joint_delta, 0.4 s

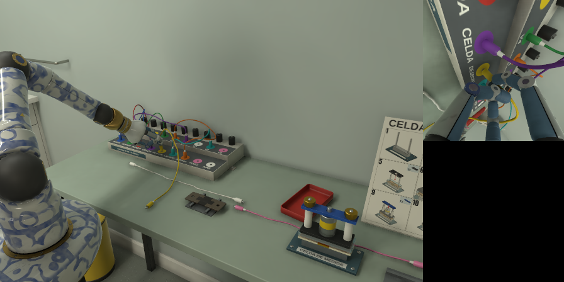R joints -61 51 -46 107 -50 13 114, 631 109 72, 67 -38 -64, 55 -33 77, 8, tips 0 21 117, 8 1 140, -7 3 140. Torso joints 537. Base. Camera -262 -752 626, 75 52 -41, 55 -83 -5

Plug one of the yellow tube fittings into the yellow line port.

R493529497499507485517505t500500500i482494488m517492488 B500500500
